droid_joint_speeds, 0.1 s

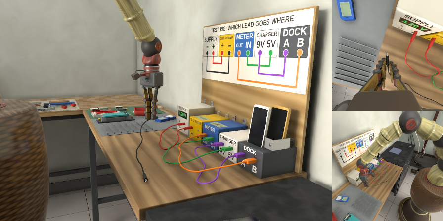R joints 9 34 27 79 0 39 4, 666 -93 82, 0 0 -100, -23 -97 0, 9. Torso joints 266. Base. Camera -234 -738 328, 83 53 -20, 54 -84 0

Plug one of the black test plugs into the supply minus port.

[0.11, 0.42, -0.18, -0.49, -0.04, 0.26, 0.97, 1.00, 0.000, 0.000, 0.000, 0.00]
